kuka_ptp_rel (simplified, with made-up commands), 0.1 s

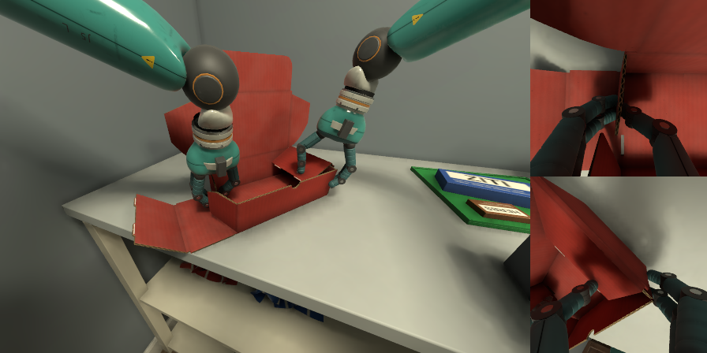R joints 99 45 -106 74 -60 51 -42, 562 -120 882, 6 27 -96, -19 -94 -28, 62, tips 0 -37 145, 12 46 146, -12 38 147. L joints 96 38 -101 92 -106 67 20, 517 106 848, 28 16 -95, 50 -87 0, 0, tips 0 6 144, 12 -7 145, -12 -8 146. Torso joints 483. Base. Head 0 28. Camera 198 0 1067, 88 0 -47, 0 -100 0

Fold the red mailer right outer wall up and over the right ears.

R: PTP_REL {A1 -1.34, A2 1.76, A3 1.52, A4 0.81, A5 1.07, A6 -1.17, A7 -2.03}
R: GRIP(49.4)
R: SET_thumb({thumb_x 0.0, thumb_y -2.5, thumb_z -0.1})
R: SET_index({index_x 0.0, index_y 2.0, index_z 0.0})
R: SET_middle({middle_x 0.0, middle_y 2.4, middle_z -0.1})
L: GRIP(0.2)
